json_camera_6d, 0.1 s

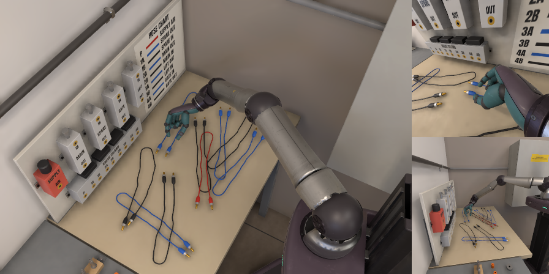R -118 -8 1529, -25 95 17, -93 -29 22, 11, tips 15 28 124, 15 65 125, 6 43 75, -10 40 66, -21 39 60. Base. Camera 1280, 0 -59 -80
{"arm": {"position": [-0.118, -0.008, 1.529], "rotation": [-0.258, 0.107, -0.960, -0.932, -0.288, 0.219], "gripper": 0.011, "thumb": [0.015, 0.028, 0.124], "index": [0.015, 0.065, 0.125], "middle": [0.006, 0.043, 0.075], "ring": [-0.010, 0.040, 0.066], "little": [-0.021, 0.039, 0.060]}, "base": [0.000, 0.000, 0.000]}

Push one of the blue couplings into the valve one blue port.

{"arm": {"position": [-0.120, -0.004, 1.528], "rotation": [-0.258, 0.108, -0.960, -0.932, -0.288, 0.219], "gripper": 0.011, "thumb": [0.015, 0.028, 0.124], "index": [0.015, 0.066, 0.125], "middle": [0.006, 0.043, 0.075], "ring": [-0.010, 0.040, 0.067], "little": [-0.021, 0.039, 0.060]}, "base": [0.000, 0.000, 0.000]}
